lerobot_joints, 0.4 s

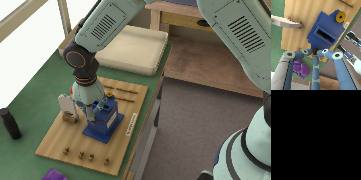R joints -21 31 104 -5 37 -169, 443 181 141, 0 0 -100, -97 -25 0, 13, tips 0 -20 144, 10 6 142, -10 6 142. Torso joints 271. Base. Camera 4 525 814, 42 -55 -72, -79 -62 1
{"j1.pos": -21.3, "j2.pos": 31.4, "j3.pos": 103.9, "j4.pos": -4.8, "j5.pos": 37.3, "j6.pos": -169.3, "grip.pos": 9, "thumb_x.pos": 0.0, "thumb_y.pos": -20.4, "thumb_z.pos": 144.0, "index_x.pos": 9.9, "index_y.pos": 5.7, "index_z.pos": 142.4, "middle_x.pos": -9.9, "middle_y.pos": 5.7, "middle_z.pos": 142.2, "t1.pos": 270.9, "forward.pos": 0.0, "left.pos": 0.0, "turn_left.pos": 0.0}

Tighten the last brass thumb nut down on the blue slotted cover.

{"j1.pos": -21.2, "j2.pos": 32.9, "j3.pos": 103.8, "j4.pos": -5.0, "j5.pos": 36.0, "j6.pos": -169.2, "grip.pos": 22, "thumb_x.pos": 0.0, "thumb_y.pos": -22.6, "thumb_z.pos": 146.9, "index_x.pos": 21.7, "index_y.pos": 12.8, "index_z.pos": 147.6, "middle_x.pos": -20.2, "middle_y.pos": 11.3, "middle_z.pos": 147.0, "t1.pos": 270.8, "forward.pos": 0.0, "left.pos": 0.0, "turn_left.pos": 0.0}
